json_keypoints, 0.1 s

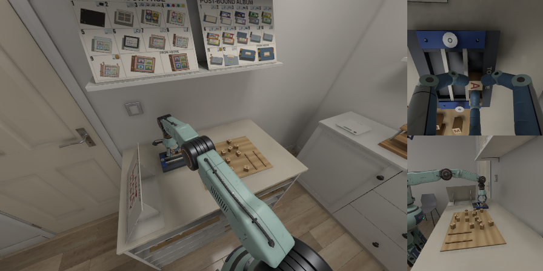R 696 132 42, 2 0 -100, 87 -50 2, 25, tips 0 -20 132, 18 10 133, -18 10 133. Base. Camera 47 177 722, 70 -29 -65, -39 -92 0
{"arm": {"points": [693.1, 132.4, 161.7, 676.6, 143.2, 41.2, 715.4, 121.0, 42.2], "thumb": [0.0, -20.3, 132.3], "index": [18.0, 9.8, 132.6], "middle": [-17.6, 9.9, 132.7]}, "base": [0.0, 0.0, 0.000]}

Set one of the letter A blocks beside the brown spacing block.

{"arm": {"points": [693.3, 132.5, 161.7, 683.1, 139.7, 41.4, 709.2, 124.8, 42.0], "thumb": [0.0, -19.3, 132.3], "index": [17.0, 8.8, 132.6], "middle": [-16.6, 8.9, 132.7]}, "base": [-0.1, 0.0, 0.000]}
